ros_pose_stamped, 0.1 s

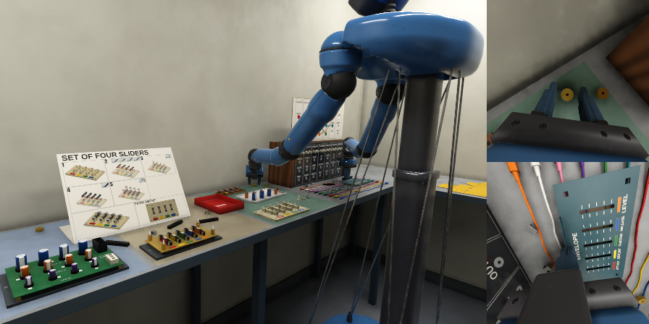R 466 -621 27, 0 0 -100, -100 0 0, 1. L 731 -56 29, 46 -46 -76, -70 -71 0, 42. Base. Camera -473 1162 408, 72 -68 -15, -68 -73 2
right_pose: {position: {x: 0.4661, y: -0.6208, z: 0.0269}, orientation: {x: -0.707, y: 0.707, z: -0.002, w: 0.001}}
right_gripper: {position: 0.0013}
left_pose: {position: {x: 0.7308, y: -0.0557, z: 0.0295}, orientation: {x: 0.869, y: -0.355, z: 0.318, w: 0.133}}
left_gripper: {position: 0.0424}
base: {forward: 0.0000, left: 0.0000, turn_left: 0.000}

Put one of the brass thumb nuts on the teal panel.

right_pose: {position: {x: 0.4660, y: -0.6208, z: 0.0272}, orientation: {x: -0.707, y: 0.707, z: -0.001, w: 0.001}}
right_gripper: {position: 0.0002}
left_pose: {position: {x: 0.7311, y: -0.0558, z: 0.0190}, orientation: {x: 0.869, y: -0.355, z: 0.318, w: 0.132}}
base: {forward: 0.0000, left: 0.0001, turn_left: 0.000}
